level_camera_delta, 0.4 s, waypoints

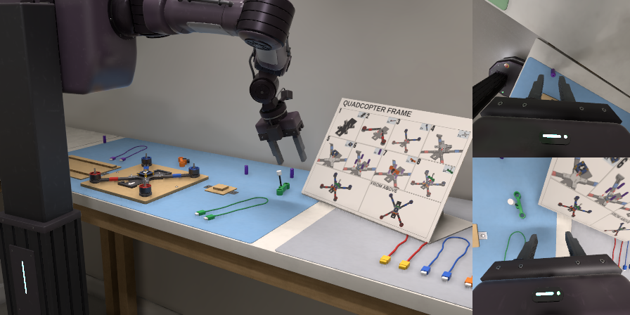R 144 361 1313, 36 92 15, 84 -25 -48, 57. L -766 431 1718, 1 100 0, 16 0 99, 30. Base. Camera 494, 0 26 96, 100 1 0

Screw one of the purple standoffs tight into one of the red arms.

R500500500 L500531504500499501500 B500500500
